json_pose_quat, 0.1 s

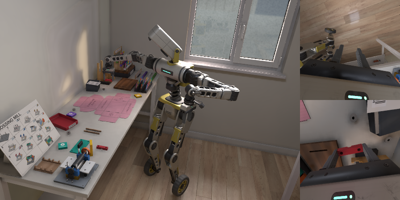R 70 -754 84, 0 0 -100, 60 -80 0, 73. L 330 370 229, 0 -1 -100, 100 0 0, 40. Base. Camera 1578 1172 1072, -67 -60 -44, -69 72 6
{"right": {"position": [0.070, -0.754, 0.084], "rotation": [0.001, -0.949, -0.316, -0.003], "gripper": 0.073}, "left": {"position": [0.330, 0.370, 0.229], "rotation": [0.005, 0.706, 0.708, -0.006], "gripper": 0.040}, "base": [0.000, 0.000, 0.000]}

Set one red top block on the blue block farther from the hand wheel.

{"right": {"position": [0.087, -0.731, 0.108], "rotation": [0.001, -0.950, -0.312, -0.003], "gripper": 0.062}}
